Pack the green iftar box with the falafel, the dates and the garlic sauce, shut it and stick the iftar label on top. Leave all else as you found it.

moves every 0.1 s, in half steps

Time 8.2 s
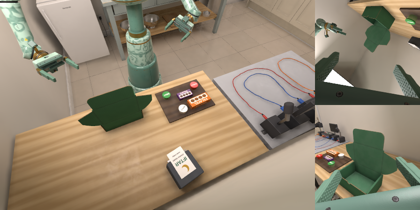C557 R398618370585517449453477415110e364543423 L525628452437512423576527442110e525572535

R500500500500500500460 L500500500500500500464
R509492488499502502460 L505514497506500493500
R521482468497506503460 L514538493517502482500
R541468445497512505463 L534562490528502464500
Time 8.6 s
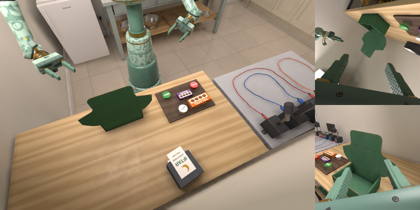C557 R401616365583518446451475416050e363540422 L526633451438524425578525443074e526572534

R566456430500514508500 L559584486535498445500
R585450435505512514500 L583586484532496434500
R599452453511506520500 L600572482527496428500
R604460475516500525500 L609550477518496424500
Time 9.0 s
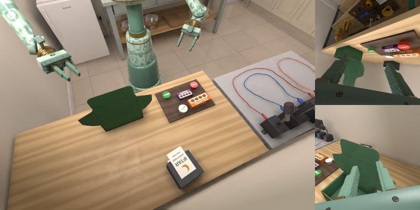C557 R420606352576529442448474419034e359529415 L545650447462564433585495448074e530572531

R605466494520494526500 L617530470510498420500
R603474502522488526500 L617508462502502420500e498504475
R599482501523484524500 L615486453495504422500
R591488493519486522500 L602470448490508425500
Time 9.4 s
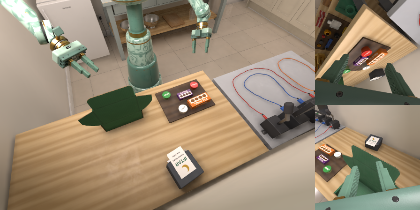C557 R442602351573551454459478411034e360523409 L569650438502573432568449447074e531573526

R579490483516490517500 L584458445487512431500
R570492479513490512500 L570448444486514434500
R565490473510492511500 L564434438482518433500
R560486466508494510500e554476442 L553424431479524430500
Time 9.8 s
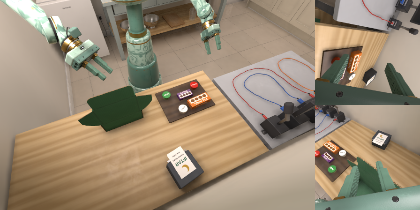C557 R457600346570561464467483407034e369523399 L584638424526557422527418449074e535572522

R563482465508492508500e558476445 L539418428479526430500e546486499
R567470457506492510500e555490456 L524416430478528432500e584474489
R576464456505488512500e561504464 L507414432476530432500e594464481
R583454449503488511500e572498461 L497414439476534432500e577462473
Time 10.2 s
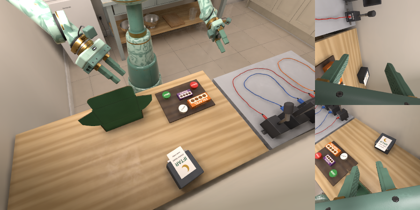C557 R472594336568568472475485404034e381521389 L587620409530528409473411464074e552567519

R586444446502486515500 L486418443478534434500e552474468
R582432445501486519500 L477420445478534434500e542478465
R576422447499482520500 L469424453478534434500e534478463
R565422457498476524500 L465430460478534432500
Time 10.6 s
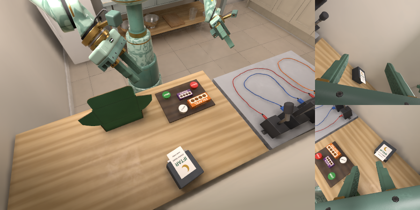C557 R489579324561577480490483402034e399516380 L582603399512501401427432490074e561562512

R543438478501466527500 L459436469478534434500
R518468503505458528500 L457442476478534434500
R490510530509452521500 L456448485476532434500
R470546552513448512500 L455454490476532434500
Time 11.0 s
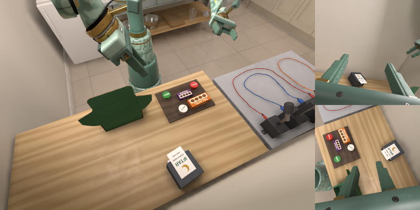C557 R491576327550587502524489403034e415510376 L573592394484484403405476519074e565558504

R455570569518448503500 L455462499476534434500
R452574574520452495500 L460468504476534434500
R459562564517462492500 L466474512473534435500
R472542544510472492500 L471478517473534435500
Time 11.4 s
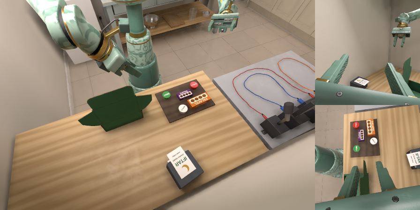C557 R483590341548583529552499415034e415518378 L565586396452482414414528542074e569553497

R486520523505486495500 L477486523473534435500
R496506509 L482494528473534435500
L488500532475536438500
L493506535477538436500
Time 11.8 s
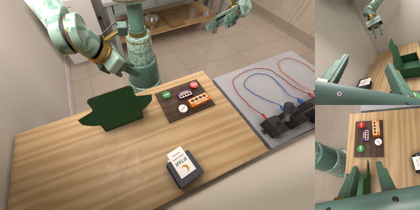C557 R482592342548582532556499417034e415520379 L562585402427496432450571550074e573546491

L499514537479542437500
L502522540481544437500
L508530541483544438500
L513538545485546438500
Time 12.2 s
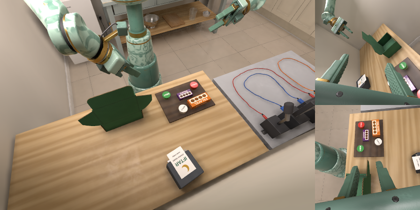C557 R482592342548582532556499417034e415520379 L563591410414526457503589546074e577539486

L519542548488550441500
L525546548490552442500
L534548546492552442500
L542548544494554443500
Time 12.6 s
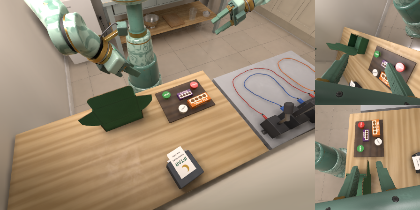C557 R482592342548582531556499417034e415520379 L570601420421560486555579528074e578532481

L551546542496554443500
L558542540496556445500
L565534535497558448500
L571528529497560450500
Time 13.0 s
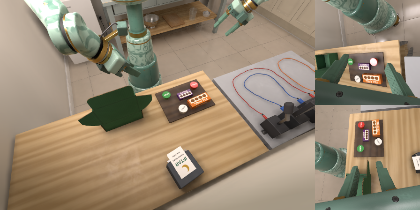C557 R482592342548582531556499417034e415520379 L583610428450586511586551495074e579527477

L575522521498560450500
L579514512500562452500
L582504503499562454500
L582496494499564454500
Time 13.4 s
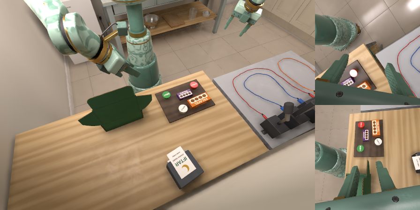C557 R482592342548582531556499417034e415520379 L600612431491597524586520453074e579522474

L580490486501566457500
L572484477502562461500
L555484477502548468500
L537488483502534478500
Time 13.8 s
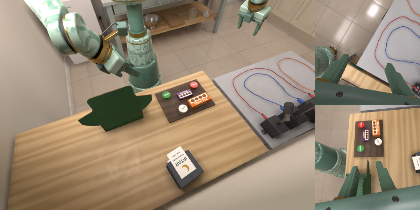C557 R482592342548582531556499417034e415520379 L614609426526594522563501422074e579518471

L517494490501518490500
L505496497
hold
hold
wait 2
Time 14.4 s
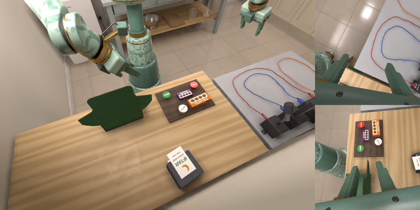C557 R482592342548582531556499417034e415520379 L616609425529593520559499419074e579518471

L498500501
L497500503
hold
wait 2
B499498499
